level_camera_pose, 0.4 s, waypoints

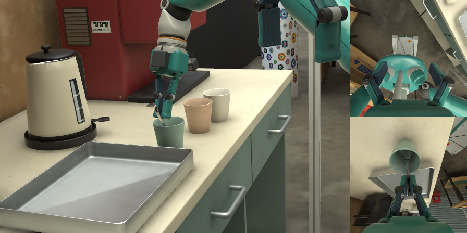R -54 374 1215, -20 92 -33, 85 0 -53, 7. L 123 137 628, 0 100 0, -40 0 92, 96. Camera 482, -2 30 95, 100 7 0
R487594554480592467585500447007 L531534407500600500460500592096

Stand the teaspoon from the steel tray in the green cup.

R486593554479592467585501448021
